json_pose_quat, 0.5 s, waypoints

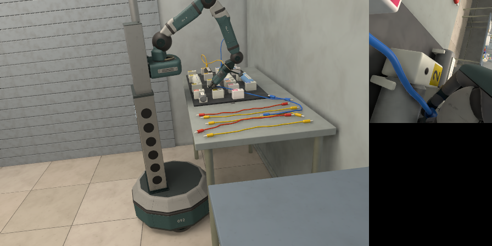R 326 -49 861, -26 66 -71, -82 -54 -19, 0, tips 15 36 124, 16 56 126, 7 43 74. Base. Camera -169 -1700 1371, 16 91 -39, 97 -22 -10
{"arm": {"position": [0.326, -0.049, 0.861], "rotation": [0.256, -0.829, 0.408, 0.285], "gripper": 0.000, "thumb": [0.015, 0.036, 0.124], "index": [0.016, 0.056, 0.126], "middle": [0.007, 0.043, 0.074]}, "base": [0.000, 0.000, 0.000]}

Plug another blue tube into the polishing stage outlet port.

{"arm": {"position": [0.325, -0.049, 0.861], "rotation": [0.256, -0.829, 0.408, 0.284], "thumb": [0.016, 0.044, 0.122], "index": [0.017, 0.047, 0.123], "middle": [0.007, 0.043, 0.071]}}
